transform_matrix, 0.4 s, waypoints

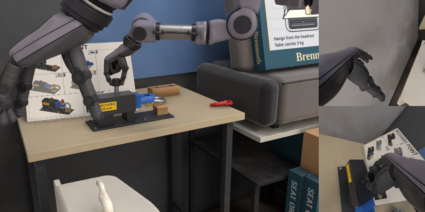R 519 -295 152, 0 -3 -100, 97 -24 1, 11, tips 14 28 124, 22 65 126, 5 45 63, -12 43 56, -28 40 51. L 443 450 278, 0 0 -100, -100 0 0, 96, tips 15 12 123, 26 -105 124, 5 -106 125, -16 -106 122, -40 -102 103. Base. Camera 256 891 421, 9 -95 -29, -100 -9 -2
right matrix: 0.244 0.970 0.002 0.519 0.969 -0.243 -0.028 -0.295 -0.027 0.008 -1.000 0.152; gripper: 0.011; thumb: 0.014 0.028 0.124; index: 0.022 0.065 0.126; middle: 0.005 0.045 0.063; ring: -0.012 0.043 0.056; little: -0.028 0.040 0.051
left matrix: 0.000 -1.000 0.000 0.443 -1.000 0.000 0.000 0.450 0.000 0.000 -1.000 0.278; gripper: 0.096; thumb: 0.015 0.012 0.123; index: 0.026 -0.105 0.124; middle: 0.005 -0.106 0.125; ring: -0.016 -0.106 0.122; little: -0.040 -0.102 0.103
base: 0.000 0.000 0.000

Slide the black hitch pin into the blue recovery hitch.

right matrix: 0.244 0.970 0.006 0.522 0.970 -0.244 -0.026 -0.293 -0.023 0.012 -1.000 0.179; gripper: 0.000; thumb: 0.018 0.059 0.112; index: 0.019 0.032 0.110; middle: 0.005 0.045 0.062; ring: -0.012 0.043 0.055; little: -0.027 0.040 0.051
